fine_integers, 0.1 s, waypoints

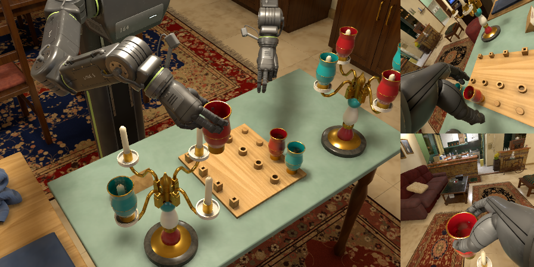R 723 -274 527, 30 69 -65, 91 -41 -2, 44, tips 13 10 105, 20 68 105, 5 66 105, -9 35 47, -18 35 43. L 483 196 253, 0 0 -100, -65 76 0, 68, tips 13 1 105, 20 -79 106, 5 -79 105, -8 -33 56, -18 -33 50. Base. Camera 1187 -771 1090, -53 52 -67, 70 71 -1
72295,-27379,52657,-21045,-13456,-9463,4430,1310,985,10456,2004,6774,10533,541,6576,10515,-870,3518,4713,-1824,3502,4299,48345,19616,25273,-10809,29451,-23,6803,1254,133,10453,1994,-7920,10579,513,-7940,10520,-846,-3346,5569,-1827,-3304,4974,0,0,0

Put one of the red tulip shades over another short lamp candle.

73736,-30702,51795,-20956,-13579,-9776,2967,1400,2870,10167,1868,5761,10365,542,5560,10238,-791,3449,4772,-1771,3405,4392,48338,19668,25267,-10809,29456,-31,6856,1238,130,10455,1994,-7903,10582,510,-7956,10521,-850,-3339,5570,-1733,-3292,4816,0,-2,3
